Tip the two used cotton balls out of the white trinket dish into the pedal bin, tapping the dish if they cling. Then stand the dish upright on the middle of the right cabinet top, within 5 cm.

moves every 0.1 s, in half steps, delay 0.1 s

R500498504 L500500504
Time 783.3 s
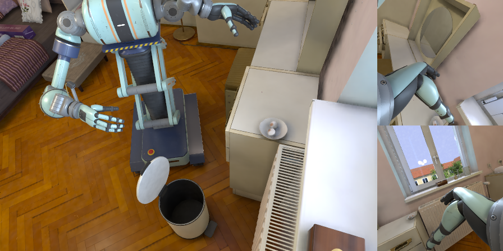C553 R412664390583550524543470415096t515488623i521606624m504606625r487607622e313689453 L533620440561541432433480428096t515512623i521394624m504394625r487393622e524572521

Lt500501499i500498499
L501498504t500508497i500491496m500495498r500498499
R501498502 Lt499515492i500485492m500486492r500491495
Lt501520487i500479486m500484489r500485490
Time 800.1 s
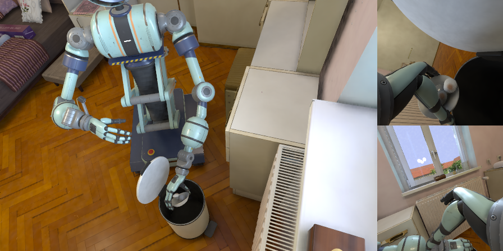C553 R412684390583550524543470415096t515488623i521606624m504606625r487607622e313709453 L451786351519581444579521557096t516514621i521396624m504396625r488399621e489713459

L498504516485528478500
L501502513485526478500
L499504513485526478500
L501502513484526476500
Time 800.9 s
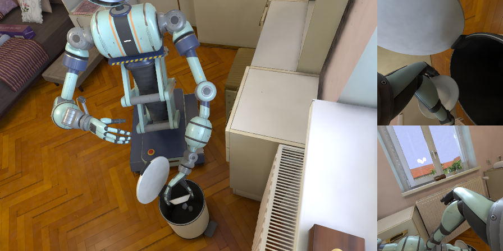C553 R412684390583550524543470415096t515488623i521606624m504606625r487607622e313709453 L451788352518560422598500522096t516514621i521396624m504396625r488399621e491711458

L504502509486524480500
L504502509486522482500t498496501i501503501m500504501r500503501
L501500508490516485500
L501498508494510490500
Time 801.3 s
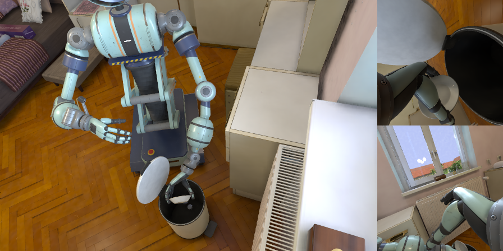C553 R412684390583550524543470415096t515488623i521606624m504606625r487607622e313709453 L452789352511548413599484504096t516514621i521396624m504395625r488400622e491710457

L499496509498506494500r500502500
L500496506
hold
hold
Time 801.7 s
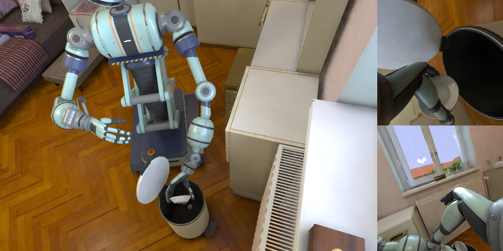C553 R412684390583550524543470415096t515488623i521606624m504606625r487607622e313709453 L453789352510546412598480501096t516514622i522395624m504395625r488399622e491710457

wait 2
L498494505
hold
L498494505498500501500
hold
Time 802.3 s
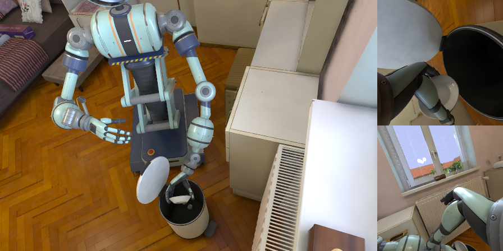C553 R412684390583550524543470415096t515488623i521606624m504606625r487607622e313709453 L452789352510546412598481501096t516514622i522395624m504395625r488399622e491709457

hold
Lt498497501i498503501r501503501
L498492505501498502500
L498486505505492507500
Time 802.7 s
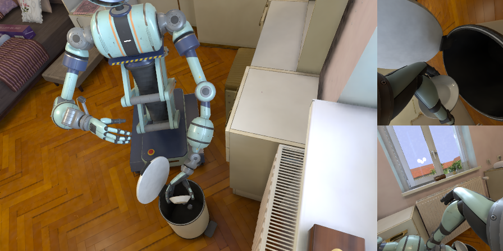C553 R412684390583550524543470415096t515488623i521606624m504606625r487607622e313709453 L452788352510545411598481501096t516514622i522395624m504395625r488399622e491710457

L497466503509486512500m501504500r500501500
L495436504510480515500
L493408505512478519500
L492392507515476522500
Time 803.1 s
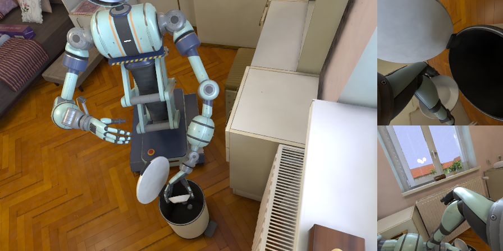C553 R412684390583549524543470415096t515488623i521606624m504606625r487607622e313709453 L452782352514551415599488509096t515515622i521395624m504395625r488399622e497707458

L491384505516474524500
L491382505516474524500
L491384505515474522500
L493382503513474523500
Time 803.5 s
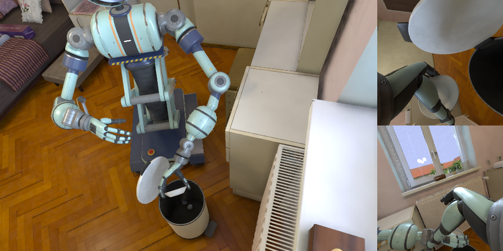C553 R412684390583549524543470415096t515488623i521606624m504606625r487607622e313709453 L450760353519562424596502526096t515515622i521395624m504395625r488399622e509698458

L493382505514474525500e516452481
L498382505516474524500
L504384509515474522500
L510390513514472520500
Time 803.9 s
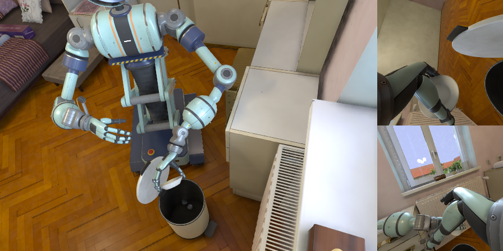C553 R412684390583549524543470415096t515488623i521606624m504606625r487607622e313709453 L449736354521573435588515545096t515515622i521395624m504395625r488399622e515688457

L517398517512470521500
L527406520512470521500
L532418522512468519500
L537428524509466518500
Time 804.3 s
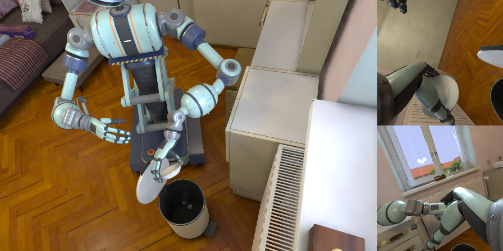C553 R412684390583549524543470415096t515488623i521606624m504606625r487607622e313709453 L452717357521581445576521561096t515515622i521395624m504395625r488399622e520682457

L539438528508466516500
L546446529508466516500e514484508
L548454531506466517500e514482508
L550460530506464515500i500504502m500505501
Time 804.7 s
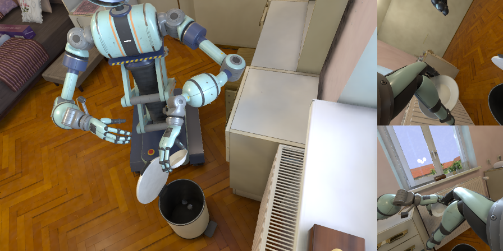C553 R412684390583549524543470415096t515488623i521606624m504606625r487607622e313709453 L461702364522588458553525581096t515515622i521395624m504395625r488399622e524678460

L550466530506464515500
L550472530506466515500
L553476531506466515500
L551480532504464516500
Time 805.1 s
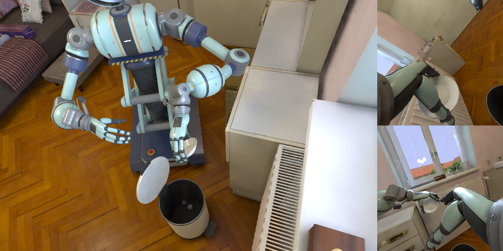C553 R412684390583549524543470415096t515488623i521606624m504606625r487607622e313709453 L472696370520592467528527592096t515515622i521395625m504395625r488399622e529675464

L553482531504464516500
L553486531503464514500
L555488530501464515500
L553490531501464515500
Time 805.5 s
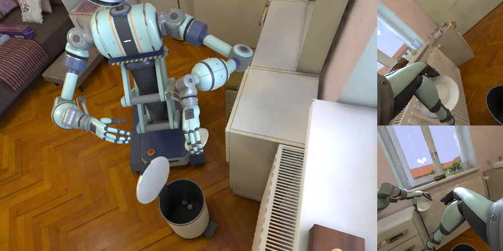C553 R412684390583549524543470415096t515488623i521606624m504606625r487607622e313709453 L482693376517595475500526597096t515515622i521395625m504395625r488399622e533674469

L553492533501464515500e510496515
L553494533501464513500e514494518
L555496532499464513500
L556498534499464513500
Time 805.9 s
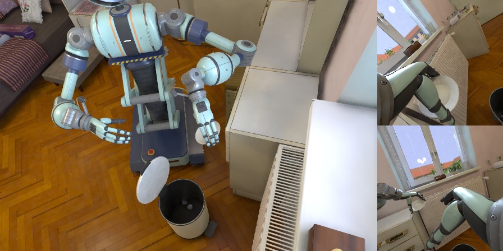C553 R412684390583550524543470415096t515488623i521606624m504606625r487607622e313709453 L494692383513597479473524593096t515515622i521395625m504395625r488399622e537672475

L559498535499462513500
L559498535499462513500
L559500537498464511500
L560500539498464511500
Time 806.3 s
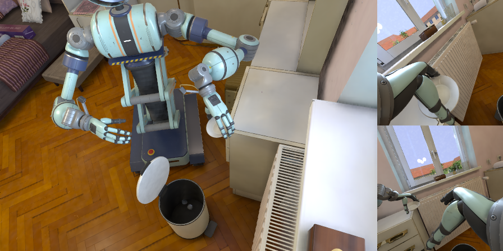C553 R412684390583549524543470415096t515488623i521606624m504606625r487607622e313709453 L505692390508598481447521582096t515515622i521395625m504395625r488399622e541671482

L563500540496464512500
L565500541496462512500
L569500544495462510500
L571500545495462510500
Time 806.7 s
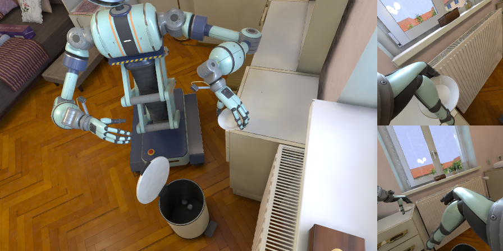C553 R412684390583550524543470415096t515488623i521606624m504606625r487607622e313709453 L518692398504598480425517565096t515515622i521395625m504395625r488399622e545669491

L575502550495464510500
L579502553493464509500
L584502557493464509500
L590502562493464509500
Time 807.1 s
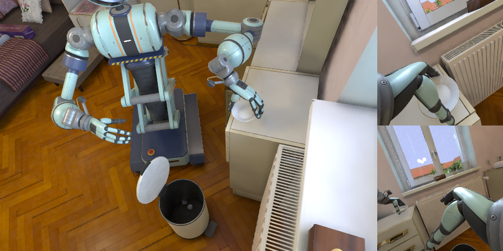C553 R412684390583549524543470415096t515488623i521606624m504606625r487607622e313709453 L533693407503597477410512542096t515515622i521395625m504395625r488399622e549663503

L596504566495466508500
L594506566496472506500
L592512565495478504500
L592522565495484504500e494460552
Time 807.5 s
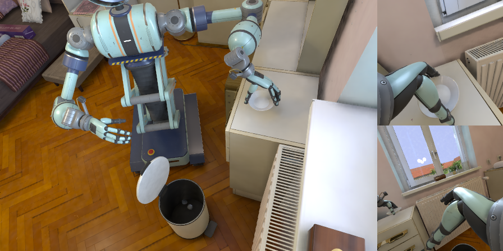C553 R412684390583550524543470415096t515488623i521606624m504606625r487607622e313709453 L552694420502596473402508519096t515515622i521395625m504395625r488399622e550651520

L583534558497490503500e494478534
L562544545
L536548527
L514542514500500500500
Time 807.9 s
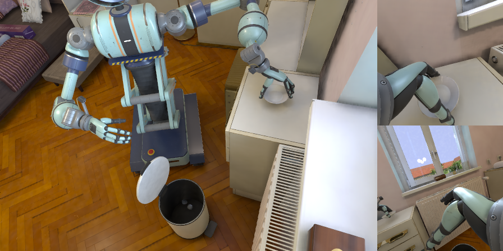C553 R412684390583550524543470415096t515488623i521606624m504606625r487607622e313709453 L569701431502596471401506510096t515515622i521395625m504395625r488399622e548641531

L502530506
L499516503t500496501i498504501
L499506503
L499502503
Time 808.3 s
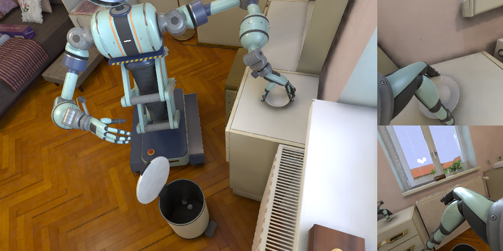C553 R412684390583550524543470415096t515488623i521606624m504606625r487607622e313709453 L571708432502596471401505510096t515515622i521395625m504395625r488399622e548641531

hold
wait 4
L501500504
hold
hold
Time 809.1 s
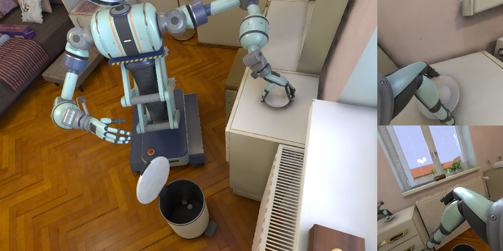C553 R412684390583550524543470415096t515488623i521606624m504606625r487607622e313709453 L571709432502596471401506510096t516515622i520396625m504396626r488399622e548641531

Lt498495501i500503501r500502500
hold
Lt498497501m501503500r500501500
Lt500499500i500501500m500501500
Lt501500500i500499500m500499500r500499500
Lt501499500
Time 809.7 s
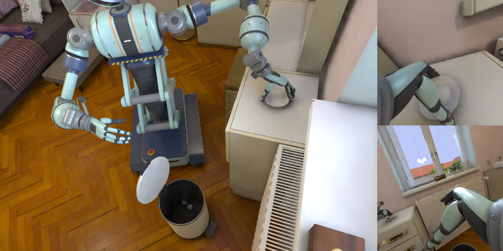C553 R412684390583550524543470415096t515488623i521606624m504606625r487607622e313709453 L571709432502596471401506510096t515517621i521396625m504396625r488400622e548641531

Lt500500499i499498499m500498500r500498500
Lt500501499i499498499r500498500
Lt500503498i500496498m500497498r500496500
Lt500506496i500488493m500492495r500491498
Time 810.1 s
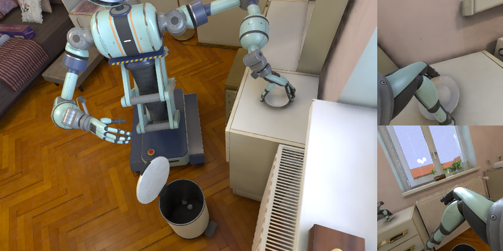C553 R412684390583550524543470415096t515488623i521606624m504606625r487607622e313709453 L571709432502596471401506510096t516518620i520396625m504394625r488397622e548641531

Lt499506497m500492495r500488495
Lt499502499i501492495
L499496503m500496498r500494496
L499482503t500503498i500496498m500494497r500494496
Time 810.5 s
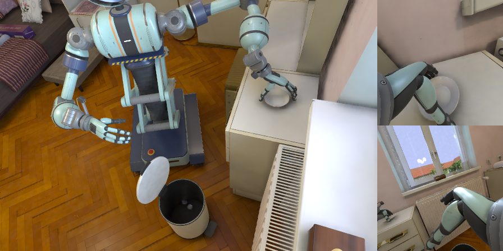C553 R412684390583550524543470415096t515488623i521606624m504606625r487607622e313709453 L571709432502596471401505510096t515523617i521384618m504386620r488385617e548641531

L498464505498498501500t499504497i500496497m500494496r500494496
L495442508491494499500t500503497r500496497
L490428513485490499500t500501499
L487430516478484498500
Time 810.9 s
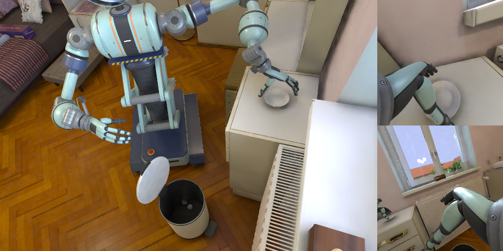C553 R412684390583550524543470415096t515488623i521606624m504606625r487607622e313709453 L570700433503594467400506507096t515526615i521380616m504379616r487379613e548639533

L483438517471480498500
L480448521468478500500
L477452524468478500500
L473454525471478498500
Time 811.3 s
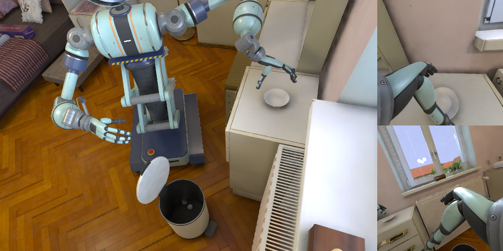C553 R412684390583550524543470415096t515488623i521606624m504606625r487607622e313709453 L567689435509587452400507494096t515526615i521380615m504379616r487379613e545634540

L471454526473480497500
L473460525482488498500
L478468521491494499500
L486482514
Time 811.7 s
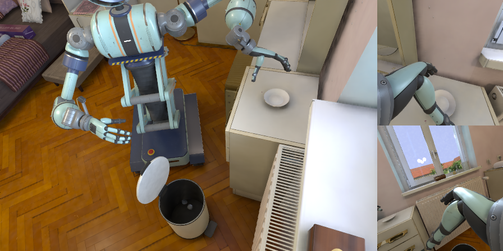C553 R412684390583549524543470415096t515488623i521606624m504606625r487607622e313709453 L561679440518577439402506479096t515526615i521380615m504379616r487379613e542632546

L496494506498500501500
hold
hold
hold
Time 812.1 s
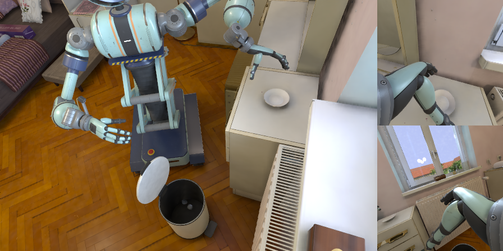C553 R412684390583550524543470415096t515488623i521606624m504606625r487607622e313709453 L560678441518576438403505478096t515526615i521380615m504379616r487379613e542631548

hold
hold
hold
hold
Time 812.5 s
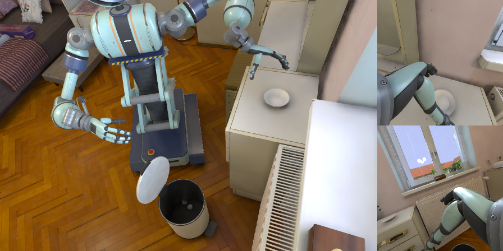C553 R412684390583550524543470415096t515488623i521606624m504606625r487607622e313709453 L560678441518576438403505478096t515526615i521380615m504379616r487379613e542631548

hold
hold
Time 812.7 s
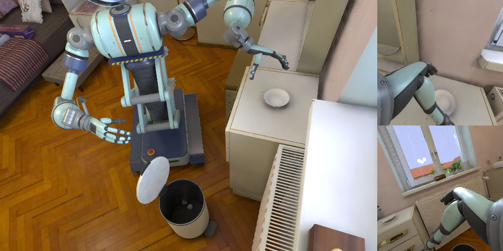C553 R412684390583550524543470415096t515488623i521606624m504606625r487607622e313709453 L560678441518576438403505478096t515526615i521380615m504379616r487379613e542631548

hold
hold
hold
hold
hold
hold
L501498504
done
